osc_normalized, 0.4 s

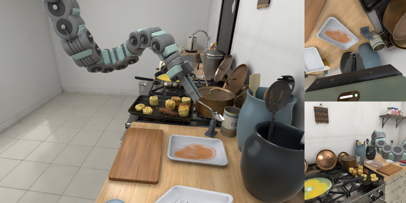R 644 -37 205, 58 -30 -76, 49 87 3, 10. Base. Camera 567 -728 503, -13 89 -43, 99 14 0

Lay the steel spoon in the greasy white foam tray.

[-0.082, -0.344, -0.375, -0.086, -0.057, 0.056, 0.99, 0.000, 0.000, 0.000]
